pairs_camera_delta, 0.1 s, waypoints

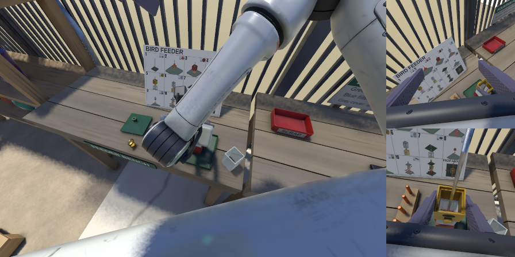R 16 -25 468, 23 -19 95, 95 25 -18, 59. L -121 -263 268, 58 -7 81, 67 60 -43, 128. Base. Head -12 54. Camera 542, 0 -59 -81

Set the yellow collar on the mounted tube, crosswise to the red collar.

R: position x=+0 y=+5 z=+6 rotation rx=+0.0 ry=-0.9 rz=-0.4 grip=-10 | L: position x=+0 y=+0 z=+0 | base forward=+0 left=+0 turn_left=+0.1 | head pan=-0.2 tilt=-0.1
